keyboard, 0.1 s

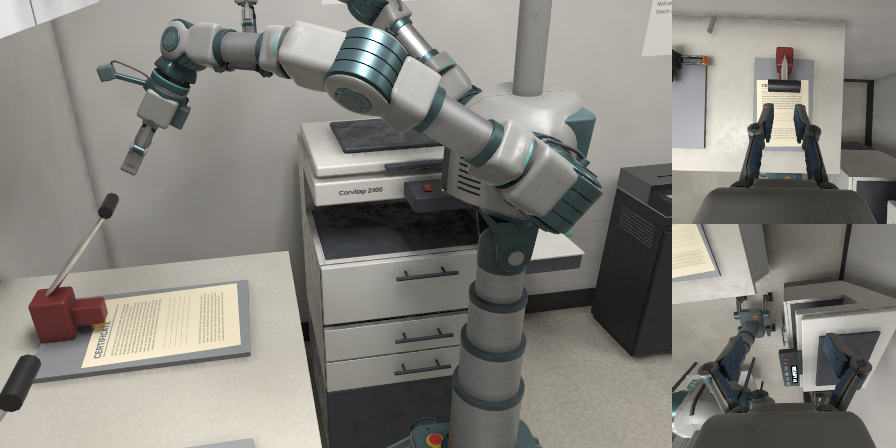R -201 189 1335, 0 100 0, -9 0 100, 96. L -355 315 897, -53 84 -9, -16 1 99, 26. Base. Camera 662, -1 45 90, 100 3 0

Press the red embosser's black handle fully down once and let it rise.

-
